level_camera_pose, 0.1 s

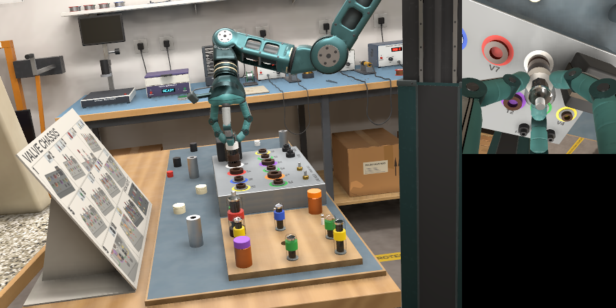R -31 319 1321, 0 100 1, 11 0 99, 25, tips 0 -20 151, 19 11 152, -18 10 151. Base. Camera 452, -3 26 96, 99 10 0
R492580580500600501511500599025t500500500i500500500m500500500 B500500500

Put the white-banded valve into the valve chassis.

R492582580500600501511499599010t500524487i471483481m528483481
